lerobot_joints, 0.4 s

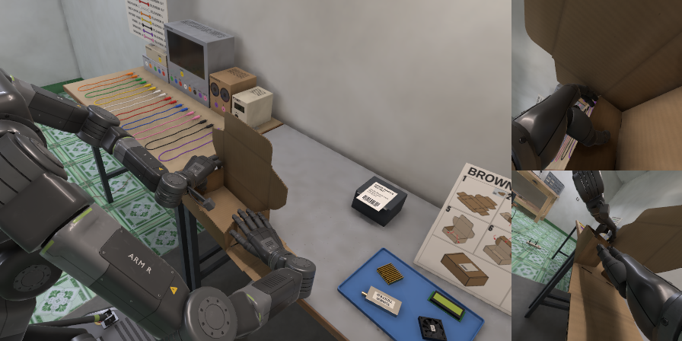R joints 26 47 -44 62 137 -65 -111, 428 -250 799, 15 51 -84, 18 82 54, 29, tips 55 104 75, 27 143 97, 5 153 102, -17 144 97, -40 123 85. L joints 51 2 -95 80 -17 -104 93, 488 5 865, 47 37 -80, -81 -18 -56, 64, tips 16 -9 125, 22 -91 124, 6 -84 125, -10 -41 62, -21 -39 57. Torso joints 365. Base. Camera -13 -678 1555, 57 55 -61, 72 -69 6
{"right_j1.pos": 25.9, "right_j2.pos": 46.7, "right_j3.pos": -44.4, "right_j4.pos": 61.6, "right_j5.pos": 137.0, "right_j6.pos": -64.8, "right_j7.pos": -110.9, "right_grip.pos": 31, "right_thumb_x.pos": 54.9, "right_thumb_y.pos": 103.8, "right_thumb_z.pos": 74.6, "right_index_x.pos": 26.6, "right_index_y.pos": 143.3, "right_index_z.pos": 96.8, "right_middle_x.pos": 4.5, "right_middle_y.pos": 152.8, "right_middle_z.pos": 102.5, "right_ring_x.pos": -17.3, "right_ring_y.pos": 144.5, "right_ring_z.pos": 97.2, "right_little_x.pos": -40.0, "right_little_y.pos": 122.7, "right_little_z.pos": 85.4, "left_j1.pos": 50.6, "left_j2.pos": 1.5, "left_j3.pos": -95.1, "left_j4.pos": 79.8, "left_j5.pos": -17.3, "left_j6.pos": -104.4, "left_j7.pos": 93.5, "left_grip.pos": 66, "left_thumb_x.pos": 16.2, "left_thumb_y.pos": -8.9, "left_thumb_z.pos": 124.6, "left_index_x.pos": 21.6, "left_index_y.pos": -91.2, "left_index_z.pos": 124.4, "left_middle_x.pos": 6.1, "left_middle_y.pos": -83.9, "left_middle_z.pos": 125.1, "left_ring_x.pos": -9.7, "left_ring_y.pos": -40.7, "left_ring_z.pos": 62.5, "left_little_x.pos": -21.4, "left_little_y.pos": -39.4, "left_little_z.pos": 56.7, "t1.pos": 364.5, "forward.pos": 0.0, "left.pos": 0.0, "turn_left.pos": 0.0}

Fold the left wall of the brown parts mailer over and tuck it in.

{"right_j1.pos": 28.0, "right_j2.pos": 45.4, "right_j3.pos": -46.3, "right_j4.pos": 59.0, "right_j5.pos": 134.6, "right_j6.pos": -65.6, "right_j7.pos": -109.2, "right_grip.pos": 29, "right_thumb_x.pos": 55.0, "right_thumb_y.pos": 103.7, "right_thumb_z.pos": 74.6, "right_index_x.pos": 28.5, "right_index_y.pos": 140.5, "right_index_z.pos": 99.9, "right_middle_x.pos": 4.3, "right_middle_y.pos": 152.7, "right_middle_z.pos": 102.5, "right_ring_x.pos": -17.2, "right_ring_y.pos": 144.5, "right_ring_z.pos": 97.2, "right_little_x.pos": -35.0, "right_little_y.pos": 106.7, "right_little_z.pos": 98.4, "left_j1.pos": 50.4, "left_j2.pos": 1.5, "left_j3.pos": -94.7, "left_j4.pos": 79.0, "left_j5.pos": -16.1, "left_j6.pos": -103.2, "left_j7.pos": 93.0, "left_grip.pos": 51, "left_thumb_x.pos": 15.1, "left_thumb_y.pos": -12.5, "left_thumb_z.pos": 124.6, "left_index_x.pos": 23.4, "left_index_y.pos": -83.9, "left_index_z.pos": 125.5, "left_middle_x.pos": 6.1, "left_middle_y.pos": -82.0, "left_middle_z.pos": 125.1, "left_ring_x.pos": -9.7, "left_ring_y.pos": -40.7, "left_ring_z.pos": 62.5, "left_little_x.pos": -21.1, "left_little_y.pos": -39.7, "left_little_z.pos": 56.5, "t1.pos": 363.9, "forward.pos": 0.0, "left.pos": -0.1, "turn_left.pos": 0.0}
